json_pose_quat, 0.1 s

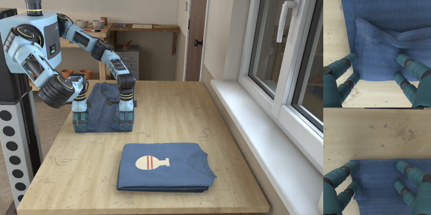R 241 -116 801, 0 -1 -100, -4 100 -1, 60, tips 19 -38 131, 19 38 131, -19 37 131, -19 -38 131. L 454 -102 801, 0 0 -100, -3 100 0, 59, tips 19 38 131, 19 -37 131, -19 -37 131, -19 37 131. Base. Camera 559 -1330 1450, 5 91 -41, 100 -3 3
{"right": {"position": [0.241, -0.116, 0.801], "rotation": [0.001, 0.019, -1.000, 0.003], "gripper": 0.060, "thumb": [0.019, -0.038, 0.131], "index": [0.019, 0.038, 0.131], "middle": [-0.019, 0.037, 0.131], "ring": [-0.019, -0.038, 0.131]}, "left": {"position": [0.454, -0.102, 0.801], "rotation": [0.000, 0.016, -1.000, -0.002], "gripper": 0.059, "thumb": [0.019, 0.038, 0.131], "index": [0.019, -0.037, 0.131], "middle": [-0.019, -0.037, 0.131], "ring": [-0.019, 0.037, 0.131]}, "base": [0.000, 0.000, 0.000]}

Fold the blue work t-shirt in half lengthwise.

{"right": {"position": [0.241, -0.117, 0.799], "middle": [-0.019, 0.038, 0.131]}, "left": {"position": [0.454, -0.103, 0.799], "middle": [-0.019, -0.038, 0.131], "ring": [-0.019, 0.038, 0.131]}}
